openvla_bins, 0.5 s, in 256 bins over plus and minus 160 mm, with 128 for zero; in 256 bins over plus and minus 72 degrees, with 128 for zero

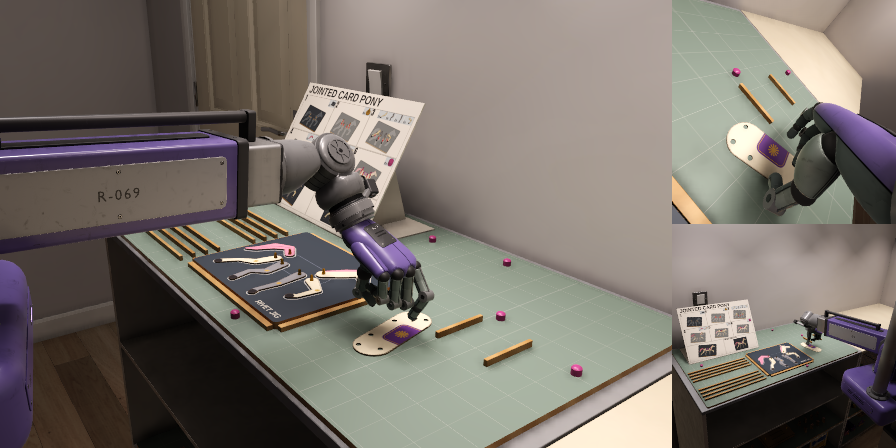R 79 124 892, -1 94 34, 77 22 -60, 31, tips 15 13 109, 15 82 110, 6 36 87, -9 31 78, -18 32 70. Base. Camera 452, 0 -94 -33

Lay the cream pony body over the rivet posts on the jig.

128 135 129 128 130 128 86 128 128 128 128 128 128 128 128 128 128 128 128 128 128 128 128 128 128
